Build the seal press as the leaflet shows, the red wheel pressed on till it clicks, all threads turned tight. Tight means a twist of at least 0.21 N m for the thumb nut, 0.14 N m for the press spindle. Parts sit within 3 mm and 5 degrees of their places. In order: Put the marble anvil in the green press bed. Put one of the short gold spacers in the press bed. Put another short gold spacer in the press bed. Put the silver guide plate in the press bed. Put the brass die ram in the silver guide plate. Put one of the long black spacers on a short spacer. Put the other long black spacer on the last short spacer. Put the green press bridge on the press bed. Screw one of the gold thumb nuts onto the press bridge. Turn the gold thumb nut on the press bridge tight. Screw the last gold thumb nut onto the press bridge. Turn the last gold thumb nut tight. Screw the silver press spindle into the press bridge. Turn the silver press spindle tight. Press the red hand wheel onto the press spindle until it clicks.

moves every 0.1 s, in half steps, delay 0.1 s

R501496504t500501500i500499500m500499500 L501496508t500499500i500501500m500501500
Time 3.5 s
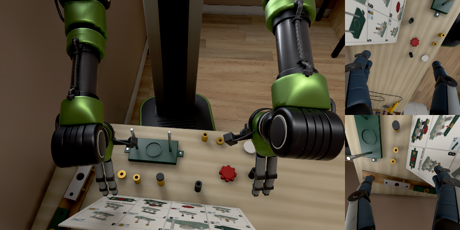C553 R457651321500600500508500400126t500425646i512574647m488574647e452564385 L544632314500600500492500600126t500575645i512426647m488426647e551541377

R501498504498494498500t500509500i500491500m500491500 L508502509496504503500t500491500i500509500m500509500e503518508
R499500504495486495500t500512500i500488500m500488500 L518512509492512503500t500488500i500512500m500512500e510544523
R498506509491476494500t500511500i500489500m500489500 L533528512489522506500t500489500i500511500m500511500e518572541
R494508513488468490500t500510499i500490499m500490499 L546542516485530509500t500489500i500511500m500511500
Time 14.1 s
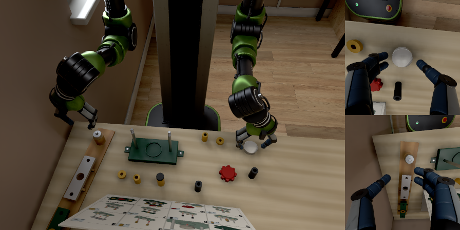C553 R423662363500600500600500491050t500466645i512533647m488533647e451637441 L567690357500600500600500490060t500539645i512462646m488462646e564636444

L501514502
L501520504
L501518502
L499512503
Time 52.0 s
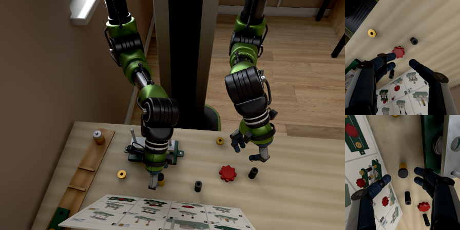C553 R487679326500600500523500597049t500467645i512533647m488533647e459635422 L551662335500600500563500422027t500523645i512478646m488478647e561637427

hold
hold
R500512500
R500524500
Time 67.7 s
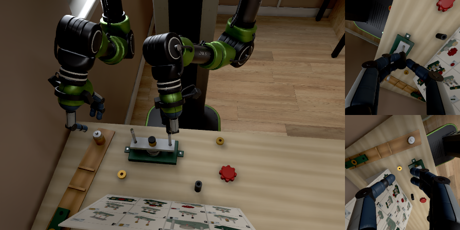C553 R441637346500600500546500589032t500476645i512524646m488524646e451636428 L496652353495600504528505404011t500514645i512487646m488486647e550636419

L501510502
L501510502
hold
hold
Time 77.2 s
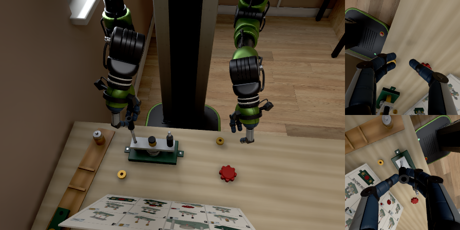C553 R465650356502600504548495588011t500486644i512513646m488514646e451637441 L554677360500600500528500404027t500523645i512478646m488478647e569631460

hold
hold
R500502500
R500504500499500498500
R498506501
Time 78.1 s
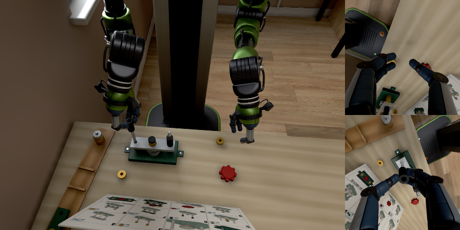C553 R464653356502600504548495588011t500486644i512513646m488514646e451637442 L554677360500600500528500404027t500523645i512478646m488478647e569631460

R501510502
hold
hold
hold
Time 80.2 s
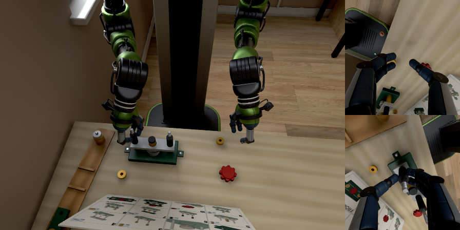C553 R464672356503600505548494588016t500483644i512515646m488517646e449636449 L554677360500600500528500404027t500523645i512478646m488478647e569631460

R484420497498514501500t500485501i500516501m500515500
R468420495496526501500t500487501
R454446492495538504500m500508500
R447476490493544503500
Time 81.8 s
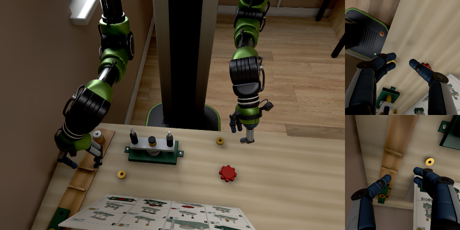C553 R429672329499599487599503515048t500467645i512531647m488531647e451636425 L554677360500600500528500404027t500523645i512478646m488478647e569631460

R431530387490544497500
R434532388490542497500
R441536401490538497500
R452542420490532497500
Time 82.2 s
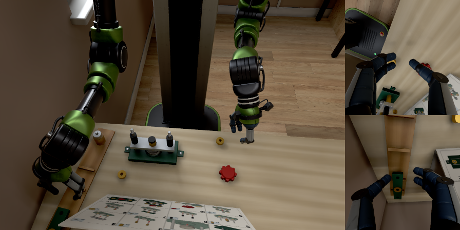C553 R418678309497598483599501489048t500467645i512531647m488531647e448630405 L554677360500600500528500404027t500523645i512478646m488478647e569631460

R469540452493520498500
R485534478
R497520497
hold
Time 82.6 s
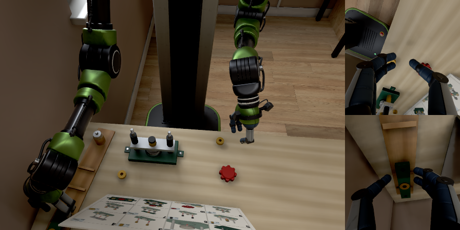C553 R413685300496598480597499478048t500467645i512531647m488531647e445624393 L554677360500600500528500404027t500523645i512478646m488478647e569631460

hold
hold
hold
R503510501
R505520502
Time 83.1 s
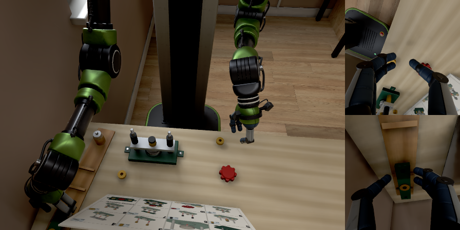C553 R413686300496598480597499478048t500467645i512531647m488532647e445624393 L554677360500600500528500404027t500523645i512478646m488478647e569631460

R505530502501502502500
R503530503
R501522502
hold
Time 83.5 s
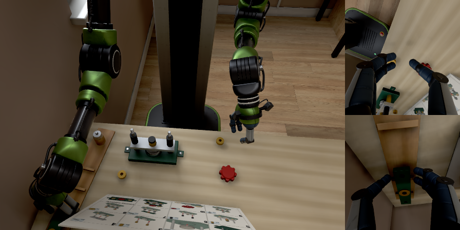C553 R413690300495598480597500477048t500467645i512531647m488531647e445623392 L554677360500600500528500404027t500523645i512478646m488478647e569631460

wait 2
R501500502t500504500i500496500m500496500
R501502502t500505500i500495500m500495500
Ri500495500
Rt500505500i500495500m500495500
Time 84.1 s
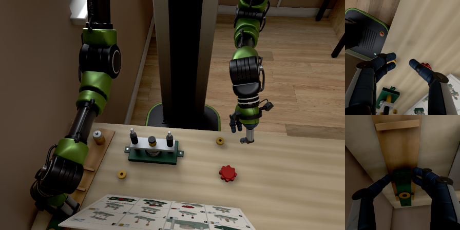C553 R413692300495598480597500477042t500470645i512529647m488529647e445623392 L554677360500600500528500404027t500523645i512478646m488478647e569631460

Rt500505500i500495500m500495500
Ri500495500m500495500
Rt500499500i500498500m500499500
Rt500509497i500493498m500493498
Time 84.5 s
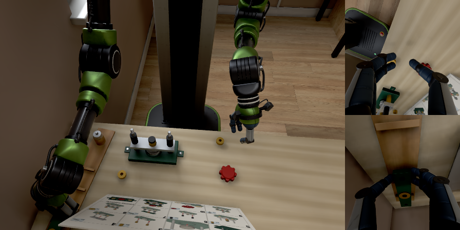C553 R413692300495598480597500477034t500473646i512524647m488524647e445623392 L554677360500600500528500404027t500523645i512478646m488478647e569631460

Rt500520493i500486495m500486495
R501494502t500527489i500480493m500480493
R501470502
R501440504500498500500i500479492m500480493
R505406513500496500500
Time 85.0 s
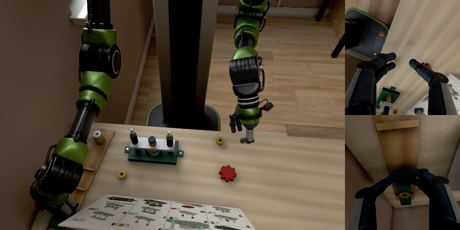C553 R413690300495598480597500477030t500476644i512523646m488523646e445623392 L554677360500600500528500404027t500523645i512478646m488478647e569631460

R509380524500492500500
R518372542501486502500
R526378563503480501500
R536396583504474500500i500478492m500485495
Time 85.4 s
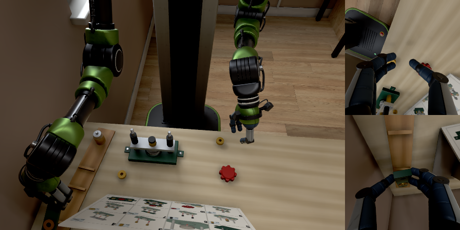C553 R415671305496598480598501482028t500477644i512523646m488520645e446626397 L554677360500600500528500404027t500523645i512478646m488478647e569631460

R541414598504470500500t500522491i500475491m500488495
R546434611504466500500t500519493i500470489m500496499
R549452618505462502500
R551468624504460500500
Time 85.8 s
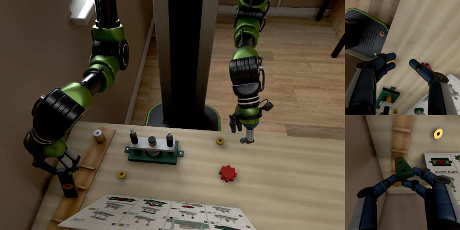C553 R422657322499598483600501500017t500482643i512527647m488504640e448632410 L554677360500600500528500404027t500523645i512478646m488478647e569631460

R554480625504460500500
R554488625504460500500
R555494622504458500500
R555496616504456499500
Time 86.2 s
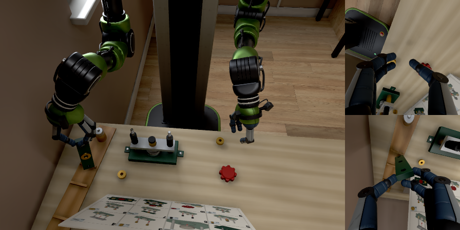C553 R431654343502599485597502524016t500482643i512527647m488503640e451636430 L554677360500600500528500404027t500523645i512478646m488478647e569631460

R553496606504454499500
R553496593504454499500i500468488
R551498579504456499500
R550498564503456497500
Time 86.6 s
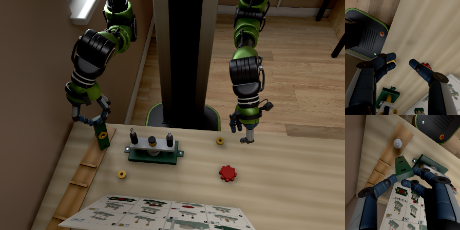C553 R440654361506599488587501550016t500482643i512527647m488503640e451636452 L554677360500600500528500404027t500523645i512478646m488478647e569631460

R550498552503456497500
R547496538500454496500
R546496525500454496500
R544496513500454496500
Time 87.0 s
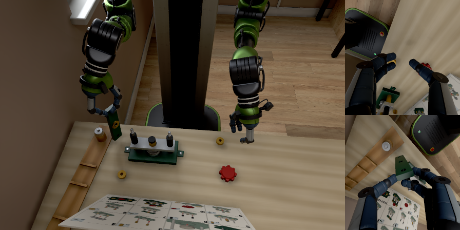C553 R448654370510599492571498571016t500482643i512527647m488503640e450634464 L554677360500600500528500404027t500523645i512478646m488478647e569631460

R543498501500456496500
R541498489498454494500
R540498481498456494500
R538496477498456494500t500517493
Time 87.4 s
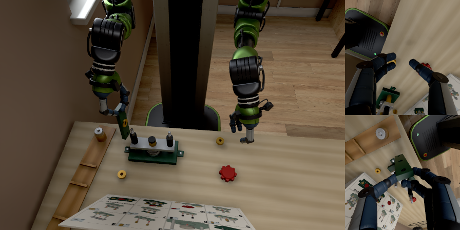C553 R456655370514599495549497587016t500482643i512527647m488503640e449633467 L554677360500600500528500404027t500523645i512478646m488478647e569631460

R540496476498456494500
R540498476497454493500
R538500477495456493500
R530512482496466495500
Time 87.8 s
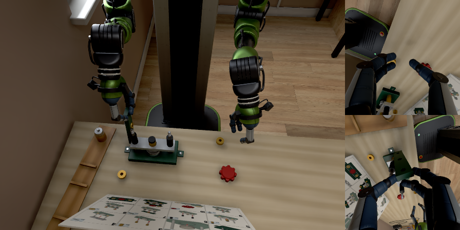C553 R463655366518598499524497597017t500482644i512527647m488503640e449634462 L554677360500600500528500404027t500523645i512478646m488478647e569631460

R521518488497476497500
R513518495499486496500t500518493i500467487m500498500
hold
hold
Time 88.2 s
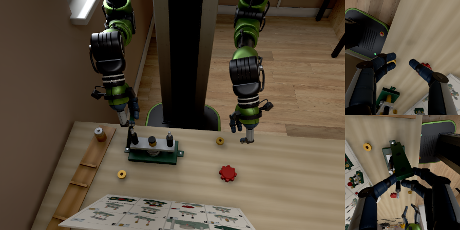C553 R466658363520598500510498600016t500482644i512527647m488503640e449635460 L554677360500600500528500404027t500523645i512478646m488478647e569631460

hold
R489492504500504500500
R476484509500508500500
R458476514500512500500
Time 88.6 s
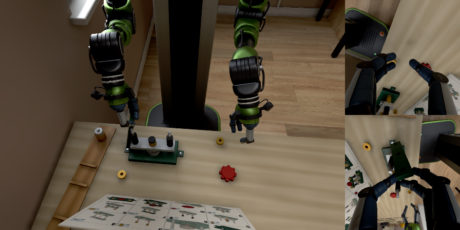C553 R466658363521598500510497599016t500481644i512527647m488502640e450635461 L554677360500600500528500404027t500523645i512478646m488478647e569631460

R447472514498516501500
R437472503500522500500
R434472489499524498500
R439474463503520497500
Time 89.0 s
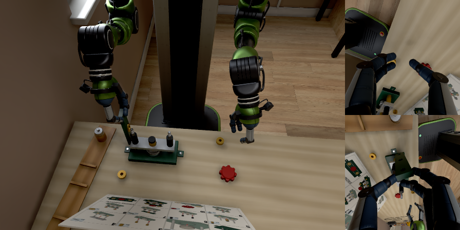C553 R456654365521598498521498598016t500481644i512527647m488502640e452634462 L554677360500600500528500404027t500523645i512478646m488478647e569631460

R451480439506514493500
R468486420507506491500
R482490413508502488500
R491492409508498488500
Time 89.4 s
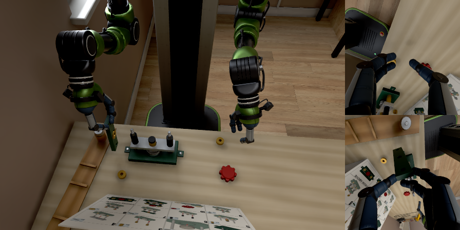C553 R449651354526597499528493596016t500481644i512527647m488502640e453637449 L554677360500600500528500404027t500523645i512478646m488478647e569631460

R502492409508496488500
R516494413507496489500
R536494420505498490500
R559498435503498492500
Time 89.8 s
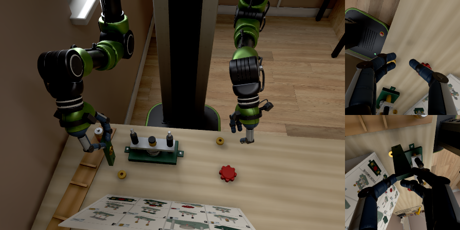C553 R450651338532594505525486596016t500481644i512527647m488502640e449636429 L554677360500600500528500404027t500523645i512478646m488478647e569631460

R576498452
R589500470
R594502482
R596502487
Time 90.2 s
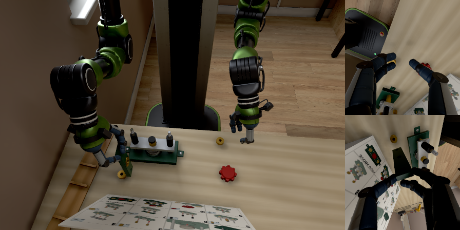C553 R463651330535594507524484596016t500481644i512527647m488502640e450635421 L554677360500600500528500404027t500523645i512478646m488478647e569631460

R596502487
R596502487
R594502488
R594504488
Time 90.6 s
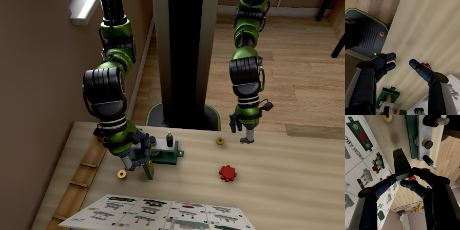C553 R480653328534594507524484596016t500481644i512527647m488502640e454634419 L554677360500600500528500404027t500523645i512478646m488478647e569631460

R595504490499500498500
R593510490t500518494i500467486
R588514490
R576518491
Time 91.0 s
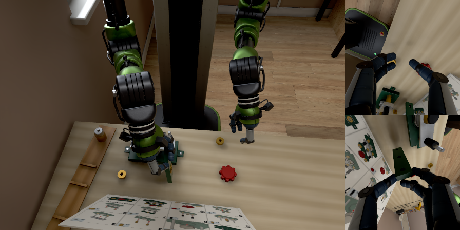C553 R496654326535593507524484596016t500481645i512526647m488502640e458633416 L554677360500600500528500404027t500523645i512478646m488478647e569631460

R562518494
R546516497
R533512498
R520506501
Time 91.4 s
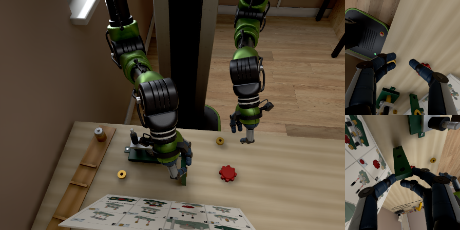C553 R507658325535593507524484596016t500480645i512526647m488502640e462632414 L554677360500600500528500404027t500523645i512478646m488478647e569631460

hold
hold
hold
L499498503
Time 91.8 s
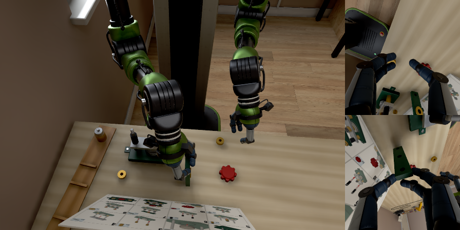C553 R509659324535593506524484596016t500480645i512526647m488502640e462632413 L554677360500600500528500404027t500523645i512478646m488478647e569631460

hold
R497498503498502501500
R493502509494506502500
R487506511494506502500
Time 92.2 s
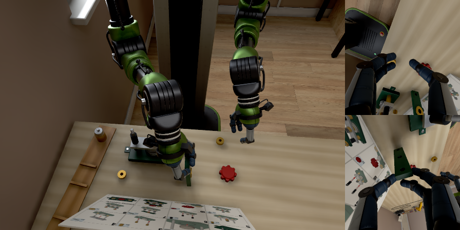C553 R508659324535594506525485596016t500480645i512526647m488502640e462632414 L554677360500600500528500404027t500523645i512478646m488478647e569631460

R483508511
R477506507497502499500
R474504505
R467504504499502496500
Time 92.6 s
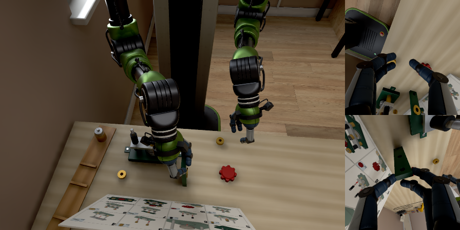C553 R505661326535594503527487595016t500480645i512526647m488502640e461634417 L554677360500600500528500404027t500523645i512478646m488478647e569631460

R460506507498500494500
R450510508498500494500
R442516509497500493500
R440522510497502493500
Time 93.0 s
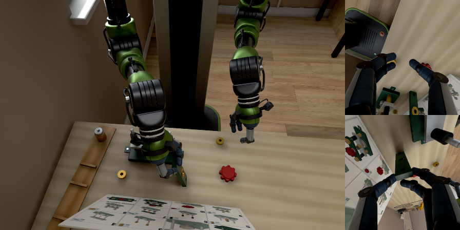C553 R499662326538593501527488595016t500481645i512526647m488502640e458634420 L554677360500600500528500404027t500523645i512478646m488478647e569631460

R437530509497502493500
R438538511497502493500
R437546509497502493500
R440552510496502491500
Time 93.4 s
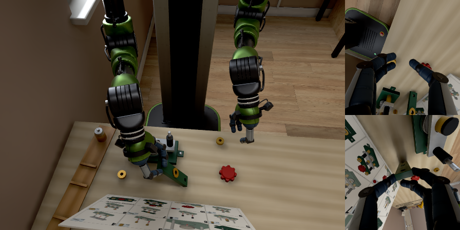C553 R488667327542591499527488595016t500480645i512526647m488502640e454636426 L554677360500600500528500404027t500523645i512478646m488478647e569631460

R443556509496502491500
R450560510496502491500
R456562508497502493500
R464562507497502493500
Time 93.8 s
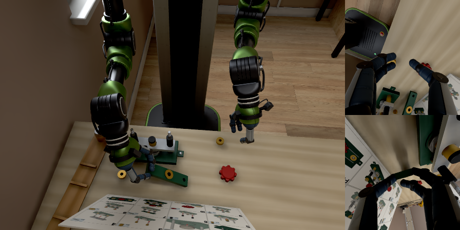C553 R478677328547588498528488595016t500480645i512526647m488502640e452637431 L554677360500600500528500404027t500523645i512478646m488478647e569631460

R472556504498502494500
R478550504498502494500
R484546504498502494500
R489540504
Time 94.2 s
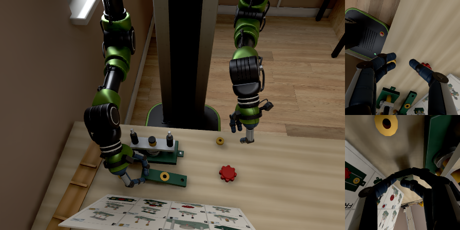C553 R473687329551586496528487595016t500480645i512526647m488501640e451637434 L554677360500600500528500404027t500523645i512478646m488478647e569631460

R493534503499502496500
R494526502t500520492i500468486
R497518503501500497500
R499512503
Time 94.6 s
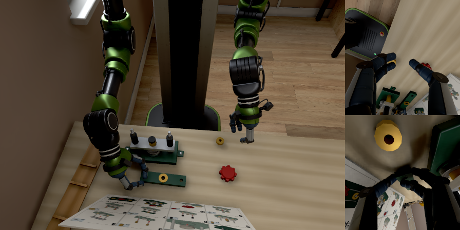C553 R472693329553584495529487595016t500480645i512525647m488501639e451637434 L554677360500600500528500404027t500523645i512478646m488478647e569631460

R498506501500500500500
R498504501
hold
hold
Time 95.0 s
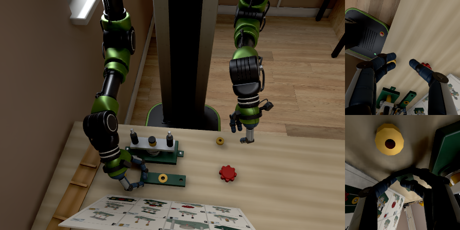C553 R472694329554584496528487595016t500480645i512525647m488501639e451637434 L554677360500600500528500404027t500523645i512478646m488478647e569631460

R501502502t500515494i500475490m500501501
R501500502t500505499i500491498
R501498502t500499500i500501500m500501500
R501496502t500498500i500502500m500502500
R501492502t500496500i500502500m500504501
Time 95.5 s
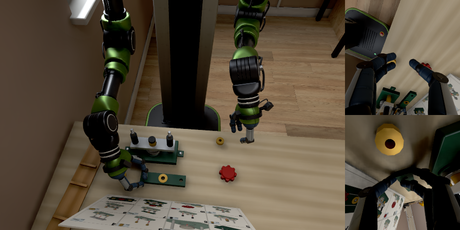C553 R472694329554584496528487595018t500480646i512527647m488502639e451637434 L554677360500600500528500404027t500523645i512478646m488478647e569631460

R501484502t500495500i500503500m500505501
R501464502t500489500i500510499m500521505
R505446502500498504500i500508499m500523506
R518448502497494516500i500503499m500521505
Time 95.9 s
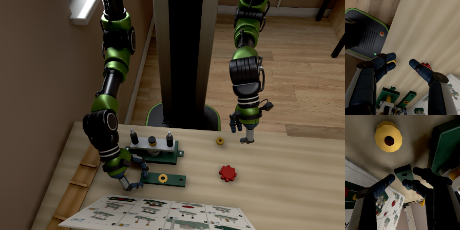C553 R472692329554584496529487595029t500474646i512531647m488509641e451637434 L554677360500600500528500404027t500523645i512478646m488478647e569631460

R532462501497490527500i500497500m500513503
R540480500496486536500
R544488498498486539500m500504501
R544494498499484541500
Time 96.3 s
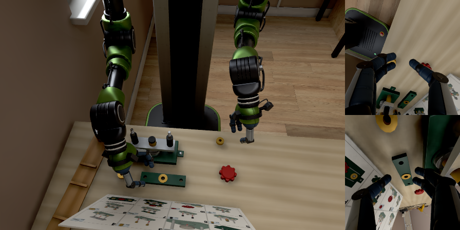C553 R476685329542591497525492596048t500467646i512533647m488530646e452637434 L554677360500600500528500404027t500523645i512478646m488478647e569631460

R544496498499484541500
R544498498499484541500m500501500
R544500498500484539500
R540510500500486534500
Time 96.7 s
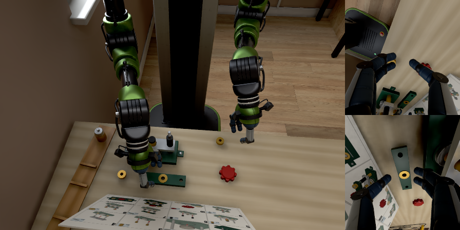C553 R483685329519598498517498598048t500467646i512532647m488531647e454636430 L554677360500600500528500404027t500523645i512478646m488478647e569631460

R532522501502488527500
R520528501503492518500
R509526501
R501518502
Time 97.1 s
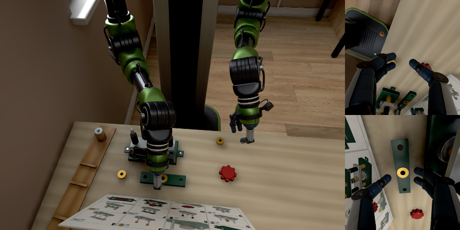C553 R488688329501600500510500599048t500467646i512532647m488532647e457636426 L554677360500600500528500404027t500523645i512478646m488478647e569631460

hold
hold
hold
R501508502
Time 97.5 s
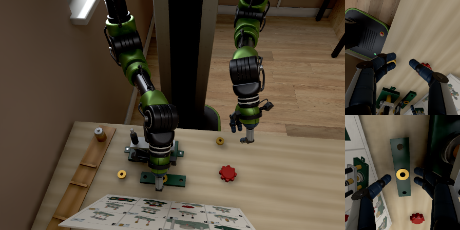C553 R489690329500600500510500600048t500467646i512532647m488532647e457636426 L554677360500600500528500404027t500523645i512478646m488478647e569631460

R501516502498502501500
R499524503
R499524503
R499518503
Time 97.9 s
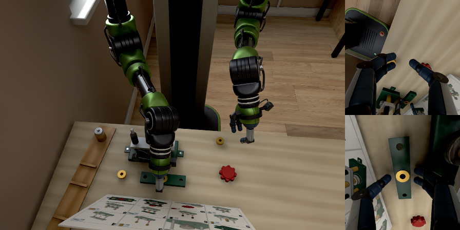C553 R489693329500600500510500599048t500467646i512532647m488532647e457636426 L554677360500600500528500404027t500523645i512478646m488478647e569631460

hold
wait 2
R501500502t500504500i500495500m500496500
R501502502t500505500m500495500
Rt500505500i500495500m500495500
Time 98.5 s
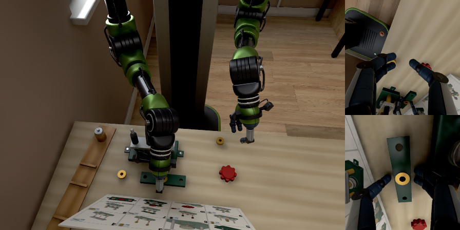C553 R489695329500600499510501599047t500467646i512532647m488531647e457636426 L554677360500600500528500404027t500523645i512478646m488478647e569631460

Rt500505500i500494500m500495500
Rt500505500m500495500
Rt500505500i500495500m500495500
Rt500500499i500495500m500495500
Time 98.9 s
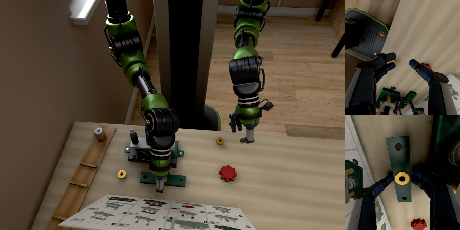C553 R489695329500600500510500599036t500473646i512527647m488526647e457636426 L554677360500600500528500404027t500523645i512478646m488478647e569631460

Rt500499500i500495500m500499500
Rt500505499i500496499m500496499
Rt500517495i500490497m500490497
R498500501t500526490i500483494m500482494
Rt500528488i500480493m500480493
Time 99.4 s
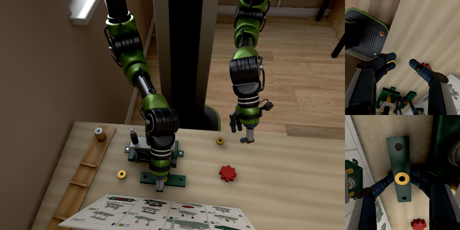C553 R489695329500600500510500599032t500475645i512524647m488524646e457636426 L554677360500600500528500404027t500523645i512478646m488478647e569631460

Rm500479493
R499496503
Rt500525490
R499490503
R500468500
